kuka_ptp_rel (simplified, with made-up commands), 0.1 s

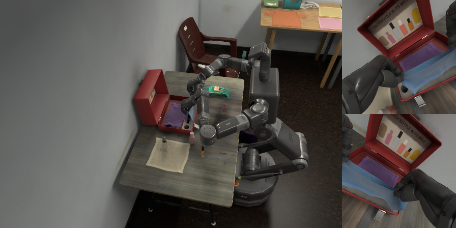R joints 77 36 -66 117 46 -92 71, 501 -95 896, 0 9 -100, 100 0 0, 1, tips 16 36 126, 22 52 126, 3 52 126, -12 47 122, -28 49 109. L joints 86 37 -77 117 50 -87 78, 502 86 897, 0 -9 -100, -100 0 0, 0, tips 16 -39 125, 21 -50 126, 3 -50 126, -12 -47 122, -28 -49 109. Torso joints 214. Base. Camera 224 1454 2257, 20 -68 -71, -97 -24 -4

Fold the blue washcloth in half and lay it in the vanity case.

R: PTP_REL {A1 -0.47, A2 -0.22, A3 -0.29, A4 -0.95, A5 -0.64, A6 0.88, A7 -0.41}
R: GRIP(0.0)
L: PTP_REL {A1 -0.51, A2 -0.20, A3 -0.25, A4 -0.96, A5 -0.60, A6 0.80, A7 -0.43}
